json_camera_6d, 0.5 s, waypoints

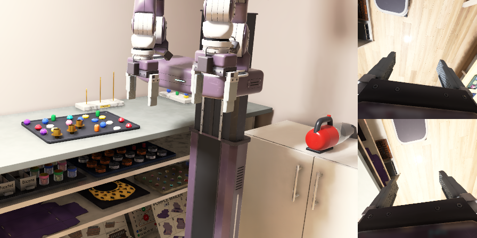R -115 -63 1288, -5 96 27, 69 23 -69, 94. L 81 -40 1021, -6 96 27, 69 23 -69, 94. Base. Camera 534, 5 -96 -26
{"right": {"position": [-0.115, -0.063, 1.288], "rotation": [0.724, -0.146, 0.674, 0.688, 0.230, -0.688], "gripper": 0.094}, "left": {"position": [0.081, -0.040, 1.021], "rotation": [0.724, -0.145, 0.674, 0.688, 0.230, -0.688], "gripper": 0.094}, "base": [0.000, 0.000, 0.000]}

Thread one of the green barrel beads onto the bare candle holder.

{"right": {"position": [-0.188, -0.074, 1.386], "rotation": [0.980, -0.098, 0.173, 0.194, 0.273, -0.942], "gripper": 0.094}, "left": {"position": [0.081, -0.040, 1.021], "rotation": [0.724, -0.145, 0.674, 0.688, 0.229, -0.689], "gripper": 0.094}, "base": [0.000, 0.000, -0.001]}
